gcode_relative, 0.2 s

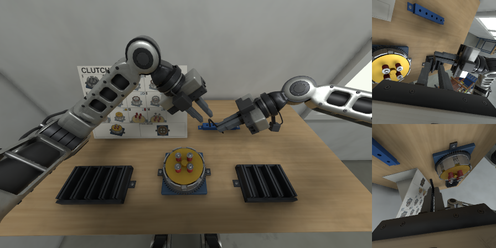R 390 -115 1006, 0 77 -64, -100 0 0, 4. L 384 -52 1064, -1 -64 -77, 0 -77 64, 22. Base. Head 0 47. Camera 120 0 1310, 68 0 -73, 0 -100 0

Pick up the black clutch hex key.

T1 G91 G1 X0.0 Y0.0 Z0.0 A0.0 B0.0 C0.0 S0.0
T2 G91 G1 X-0.9 Y-6.0 Z-7.0
